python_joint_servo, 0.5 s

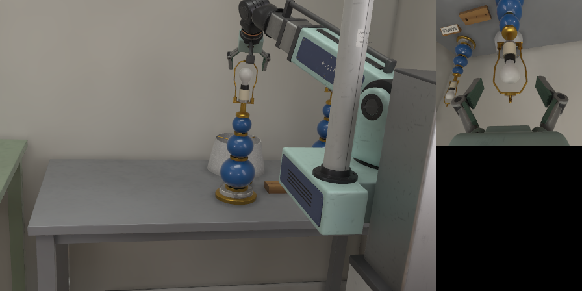R joints -24 107 43 43 -20 -78 33, 655 190 1174, 57 -12 -81, 17 99 -2, 94. Torso joints 706. Base. Camera -983 609 1412, 94 -20 -29, -18 -98 7
arm.servo_j([-0.427, 1.874, 0.043, 0.043, -0.357, -1.359, 0.575])
arm.gripper.move(0.094)
torso.move(0.706)
base.move(0.000, 0.000, 0.000)

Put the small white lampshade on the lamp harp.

arm.servo_j([-0.182, 1.860, 0.033, 0.033, -0.121, -1.319, -0.024])
arm.gripper.move(0.037)
